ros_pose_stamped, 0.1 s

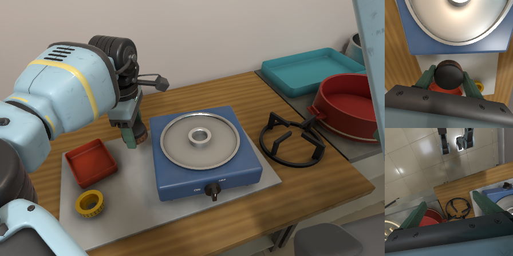R 340 -133 1071, 0 0 -100, 0 100 0, 110. L 604 321 928, 0 -1 -100, -95 30 0, 62. Base. Camera 147 273 1351, 71 -15 -69, -24 -97 -3
right_pose: {position: {x: 0.3405, y: -0.1335, z: 1.0709}, orientation: {x: 0.000, y: 1.000, z: 0.000, w: 0.000}}
right_gripper: {position: 0.1100}
left_pose: {position: {x: 0.6036, y: 0.3208, z: 0.9280}, orientation: {x: 0.593, y: -0.805, z: 0.003, w: 0.003}}
left_gripper: {position: 0.0624}
base: {forward: 0.0000, left: 0.0000, turn_left: 0.000}

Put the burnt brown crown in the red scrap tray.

right_pose: {position: {x: 0.3402, y: -0.1337, z: 1.0704}, orientation: {x: 0.000, y: 1.000, z: 0.000, w: 0.000}}
left_pose: {position: {x: 0.6137, y: 0.3719, z: 0.9156}, orientation: {x: 0.612, y: -0.791, z: 0.001, w: 0.002}}
left_gripper: {position: 0.0525}
